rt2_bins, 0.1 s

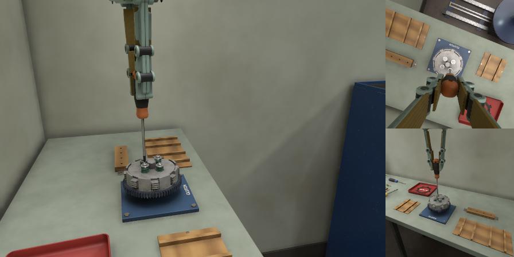R 801 6 277, 0 0 -100, -79 61 0, 31. Base. Camera 429 524 395, 42 -85 -32, -90 -44 0

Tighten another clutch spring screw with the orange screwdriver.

0 128 128 128 128 128 160 224 128 128 128
